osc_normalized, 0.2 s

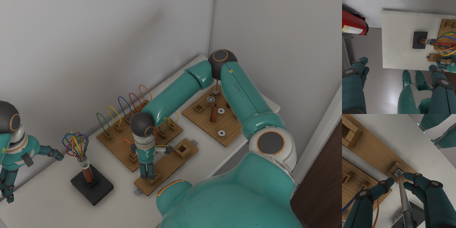R 357 -96 73, -8 3 -100, -67 74 8, 19, tips 0 -19 145, 12 19 146, -12 16 146. L 430 209 352, 2 1 -100, 0 -100 -1, 126, tips 0 75 145, 12 -74 147, -12 -74 147. Base. Camera -105 275 1155, 42 -43 -80, -72 -70 0

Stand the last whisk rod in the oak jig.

[0.000, 0.000, 0.000, 0.000, 0.000, 0.000, 0.66, 0.000, 0.000, 0.000, 0.000, 0.000, 0.000, 0.000, 0.000, 0.000, 0.000, 0.000, 0.000, 0.000, 0.000, 0.000, -1.00, 0.000, 0.000, 0.000, 0.000, 0.000, 0.000, 0.000, 0.000, 0.000, 0.000, 0.000, 0.000]
